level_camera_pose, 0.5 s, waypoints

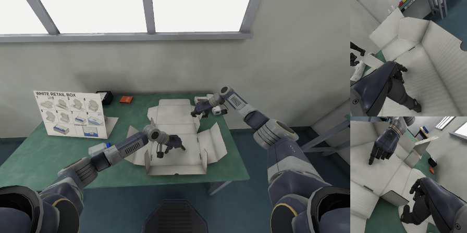R 158 584 516, -5 100 8, -100 -6 1, 20, tips 17 22 106, 17 72 107, 7 43 74, -10 40 66, -22 40 59. L 2 676 324, 0 100 1, -98 1 -19, 70, tips 15 12 123, 15 -104 124, 6 -44 73, -10 -40 65, -21 -39 58. Base. Head 0 48. Camera 1449, 0 74 67, 100 0 0
R539646379495600508400494501020t500500500i500500500m500500500r500500500l500500500 L500669331500600501402501481070t500500500i500500500m500500500r500500500l500500500 B500500500 E500500

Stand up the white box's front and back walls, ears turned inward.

R540646380495600508400495501021l501499501 L500672331500600500402500481068t500497501i500501500 B499500500
